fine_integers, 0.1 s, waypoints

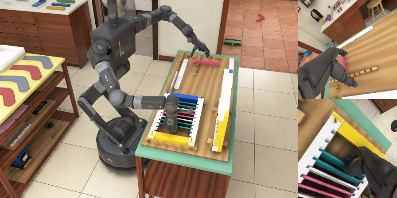R 564 -275 45, -13 66 -74, 12 -73 -67, 2, tips 15 37 124, 24 53 126, 7 54 125, -10 43 56, -22 41 51. L 465 393 139, 0 -1 -100, -93 -36 0, 96, tips 15 12 123, 24 -106 124, 6 -107 126, -10 -40 66, -21 -39 59. Base. Camera 992 -1341 1171, -38 68 -63, 88 47 -3
56400,-27543,4469,-23993,-2031,1040,206,1546,3668,12383,2388,5338,12568,679,5410,12502,-1002,4323,5570,-2168,4139,5084,46473,39287,13924,25874,-17727,81,9600,1499,1183,12294,2350,-10619,12413,640,-10653,12554,-964,-4042,6594,-2090,-3864,5949,0,0,0

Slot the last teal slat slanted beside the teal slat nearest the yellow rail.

56379,-27615,4463,-23986,-2026,1054,0,1791,5213,11815,2176,4608,12305,594,4694,12144,-1015,4353,5550,-2125,4139,5082,46454,39306,13940,25848,-17839,143,9567,1534,1163,12356,2355,-10634,12432,645,-10672,12551,-968,-4046,6549,-2062,-3867,5949,21,-68,-5
